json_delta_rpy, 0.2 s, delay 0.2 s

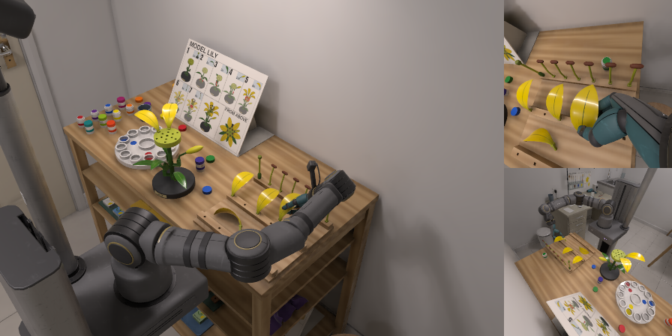R 479 -79 106, -53 71 -46, 66 -1 -76, 0, tips 14 34 102, 18 47 103, 4 46 102. Base. Camera -238 -669 1022, 54 55 -64, 71 -70 0

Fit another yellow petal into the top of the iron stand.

{"arm": {"position": {"x": -6.6, "y": 45.7, "z": 20.2}, "rotation": {"roll": 0.2, "pitch": -0.3, "yaw": -2.0}}}
